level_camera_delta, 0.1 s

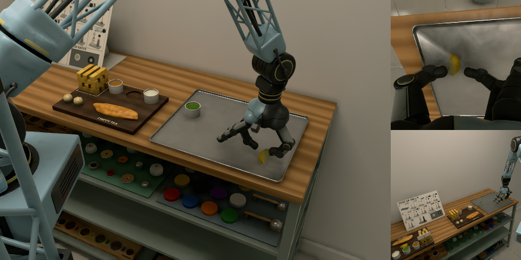R 202 713 865, 2 100 -1, -84 2 54, 34, tips 0 -30 158, 30 125 156, 0 28 160, -30 123 159. Camera 1600, 0 60 80, 100 -1 0

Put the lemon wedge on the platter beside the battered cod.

R500514500500500500501t500500500i500500500m500500500r500502499
